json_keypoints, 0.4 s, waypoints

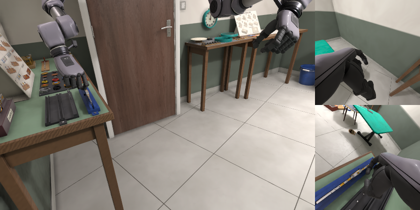R 297 -465 922, -15 -12 -98, 82 54 -19, 4, tips 15 33 108, 22 60 109, 5 44 74, -11 40 66, -27 38 59. L 608 107 1057, -28 -57 -77, -93 36 7, 32, tips 15 -14 109, 24 -79 111, 5 -43 74, -11 -40 66, -27 -38 59. Base. Camera 1064 -370 1197, -85 26 -47, 32 94 -6
{"right": {"points": [315.6, -451.2, 1039.7, 287.3, -471.5, 924.3, 307.0, -458.6, 919.7], "thumb": [15.3, 32.8, 108.0], "index": [22.0, 59.9, 109.3], "middle": [5.0, 43.6, 74.0], "ring": [-11.3, 39.7, 65.9], "little": [-27.1, 37.7, 59.3]}, "left": {"points": [641.2, 175.2, 1149.2, 583.5, 116.0, 1058.4, 632.0, 97.5, 1054.6], "thumb": [15.2, -13.9, 109.4], "index": [23.8, -78.6, 110.6], "middle": [5.0, -43.3, 74.2], "ring": [-11.3, -39.8, 65.9], "little": [-27.1, -38.0, 59.2]}, "base": [0.0, 0.0, 0.000]}

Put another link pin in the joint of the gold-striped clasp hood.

{"right": {"points": [294.0, -467.6, 1041.7, 259.3, -476.5, 926.6, 282.7, -474.2, 921.8], "thumb": [15.2, 32.9, 108.0], "index": [22.1, 60.0, 109.3], "middle": [5.0, 43.6, 74.2], "ring": [-11.5, 39.7, 66.0], "little": [-27.3, 37.6, 59.4]}, "left": {"points": [641.0, 175.1, 1148.8, 583.1, 115.8, 1058.1, 631.9, 97.2, 1054.2], "thumb": [15.3, -13.8, 109.4], "index": [23.4, -78.8, 110.4], "middle": [5.0, -43.3, 74.3], "ring": [-11.3, -39.8, 66.0], "little": [-27.2, -37.9, 59.3]}, "base": [0.0, -0.1, 0.000]}
